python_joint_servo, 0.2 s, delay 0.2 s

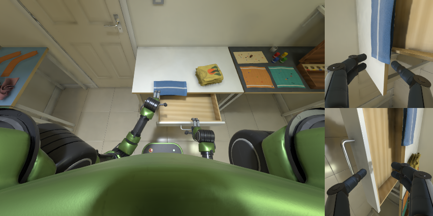R joints 4 -44 132 1 -78 -3, 309 -232 814, 76 -2 -65, 65 -2 76, 55, tips 0 -37 146, 12 36 146, -12 35 147. L joints -30 -8 113 -7 -86 21, 520 36 863, 86 -12 -50, -49 7 -87, 55, tips 0 37 145, 12 -35 147, -12 -35 147. Torso joints 619. Base. Head 0 66. Camera 90 0 1602, 41 0 -91, 0 -100 0
right.servo_j([0.075, -0.771, 2.297, 0.010, -1.361, -0.047])
right.gripper.move(0.055)
right.move_thumb(0.000, -0.037, 0.146)
right.move_index(0.012, 0.036, 0.146)
right.move_middle(-0.012, 0.035, 0.147)
left.servo_j([-0.521, -0.140, 1.968, -0.127, -1.499, 0.369])
left.gripper.move(0.055)
left.move_thumb(0.000, 0.037, 0.145)
left.move_index(0.012, -0.035, 0.147)
left.move_middle(-0.012, -0.035, 0.147)
torso.move(0.619)
base.move(0.000, 0.000, 0.000)
head.move(-0.001, 1.152)

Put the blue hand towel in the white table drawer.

right.servo_j([-0.030, -0.670, 2.241, -0.008, -1.265, 0.042])
right.gripper.move(0.056)
right.move_middle(-0.012, 0.036, 0.146)
left.servo_j([-0.514, -0.180, 1.920, -0.158, -1.348, 0.384])
left.gripper.move(0.056)
left.move_index(0.012, -0.036, 0.147)
left.move_middle(-0.012, -0.036, 0.147)
